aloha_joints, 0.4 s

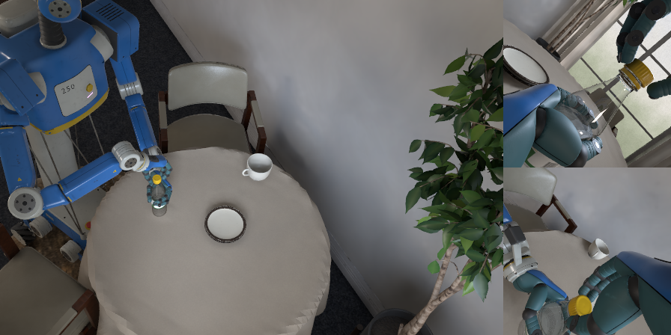R joints 41 38 -50 116 56 -66 0, 461 21 938, 5 1 -100, 34 94 3, 31, tips 15 21 125, 21 67 126, 4 68 125. L joints -6 17 -34 91 -19 12 121, 474 -16 833, 26 -97 -1, -96 -26 6, 8, tips 18 -35 120, 25 -61 121, 6 -54 117. Torso joints 656. Base. Camera 1209 -778 2402, -27 56 -78, 81 58 13
[-0.107, 0.289, -0.595, 1.592, -0.327, 0.208, 2.113, 0.08, 0.018, -0.035, 0.120, 0.025, -0.061, 0.121, 0.006, -0.054, 0.117, 0.724, 0.655, -0.869, 2.031, 0.972, -1.155, 0.002, 0.32, 0.015, 0.021, 0.125, 0.021, 0.067, 0.126, 0.004, 0.068, 0.125, 0.656, 0.000, 0.000, 0.000]

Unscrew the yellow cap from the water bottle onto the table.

[-0.110, 0.284, -0.594, 1.585, -0.325, 0.212, 2.113, 0.00, 0.025, -0.072, 0.100, 0.020, -0.037, 0.111, 0.005, -0.048, 0.113, 0.724, 0.656, -0.869, 2.030, 0.974, -1.154, 0.001, 0.26, 0.015, 0.023, 0.124, 0.021, 0.062, 0.125, 0.004, 0.064, 0.125, 0.656, 0.000, 0.000, 0.000]
